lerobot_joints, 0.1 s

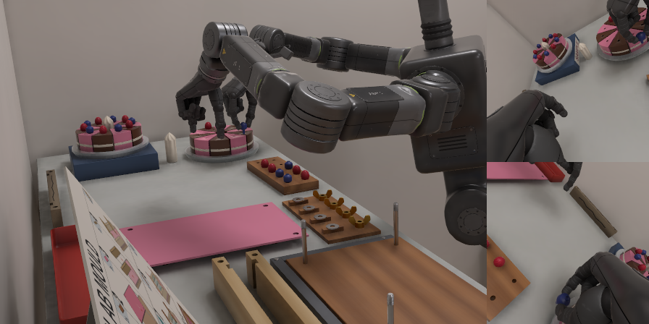R joints 103 28 -77 97 85 -69 17, 522 2 964, -1 0 -100, 59 81 -1, 5, tips 15 32 124, 16 60 125, 6 45 63, -10 42 56, -22 42 51. L joints 112 63 -79 105 93 -74 15, 516 257 1012, 0 0 -100, -87 49 0, 53, tips 15 -1 124, 15 -93 125, 6 -44 74, -10 -40 66, -21 -39 59. Torso joints 187. Base. Camera -24 1548 1337, 32 -90 -28, -95 -32 -7
{"right_j1.pos": 102.9, "right_j2.pos": 27.9, "right_j3.pos": -76.7, "right_j4.pos": 96.7, "right_j5.pos": 85.4, "right_j6.pos": -69.1, "right_j7.pos": 16.7, "right_grip.pos": 6, "right_thumb_x.pos": 15.2, "right_thumb_y.pos": 32.5, "right_thumb_z.pos": 123.9, "right_index_x.pos": 15.9, "right_index_y.pos": 60.3, "right_index_z.pos": 125.2, "right_middle_x.pos": 6.5, "right_middle_y.pos": 45.4, "right_middle_z.pos": 63.1, "right_ring_x.pos": -10.1, "right_ring_y.pos": 41.9, "right_ring_z.pos": 56.2, "right_little_x.pos": -21.8, "right_little_y.pos": 41.9, "right_little_z.pos": 51.0, "left_j1.pos": 111.8, "left_j2.pos": 63.0, "left_j3.pos": -78.6, "left_j4.pos": 105.1, "left_j5.pos": 92.7, "left_j6.pos": -74.3, "left_j7.pos": 14.8, "left_grip.pos": 55, "left_thumb_x.pos": 15.5, "left_thumb_y.pos": -0.6, "left_thumb_z.pos": 124.4, "left_index_x.pos": 14.9, "left_index_y.pos": -92.8, "left_index_z.pos": 125.4, "left_middle_x.pos": 6.3, "left_middle_y.pos": -43.6, "left_middle_z.pos": 74.2, "left_ring_x.pos": -9.9, "left_ring_y.pos": -40.3, "left_ring_z.pos": 65.9, "left_little_x.pos": -21.5, "left_little_y.pos": -38.8, "left_little_z.pos": 59.4, "t1.pos": 186.9, "forward.pos": 0.0, "left.pos": 0.0, "turn_left.pos": 0.0}

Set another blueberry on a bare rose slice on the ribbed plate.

{"right_j1.pos": 103.3, "right_j2.pos": 28.0, "right_j3.pos": -78.0, "right_j4.pos": 85.2, "right_j5.pos": 85.1, "right_j6.pos": -68.1, "right_j7.pos": 12.2, "right_grip.pos": 0, "right_thumb_x.pos": 16.0, "right_thumb_y.pos": 43.2, "right_thumb_z.pos": 120.6, "right_index_x.pos": 17.4, "right_index_y.pos": 50.2, "right_index_z.pos": 121.8, "right_middle_x.pos": 6.4, "right_middle_y.pos": 45.4, "right_middle_z.pos": 63.0, "right_ring_x.pos": -10.2, "right_ring_y.pos": 42.2, "right_ring_z.pos": 55.9, "right_little_x.pos": -21.0, "right_little_y.pos": 41.3, "right_little_z.pos": 51.3, "left_j1.pos": 111.8, "left_j2.pos": 63.1, "left_j3.pos": -78.6, "left_j4.pos": 105.1, "left_j5.pos": 92.7, "left_j6.pos": -74.3, "left_j7.pos": 14.7, "left_grip.pos": 55, "left_thumb_x.pos": 15.4, "left_thumb_y.pos": -0.1, "left_thumb_z.pos": 124.3, "left_index_x.pos": 14.9, "left_index_y.pos": -92.9, "left_index_z.pos": 125.4, "left_middle_x.pos": 6.3, "left_middle_y.pos": -43.7, "left_middle_z.pos": 73.7, "left_ring_x.pos": -9.9, "left_ring_y.pos": -40.2, "left_ring_z.pos": 65.4, "left_little_x.pos": -21.2, "left_little_y.pos": -38.8, "left_little_z.pos": 59.5, "t1.pos": 187.1, "forward.pos": -0.1, "left.pos": 0.0, "turn_left.pos": 0.0}
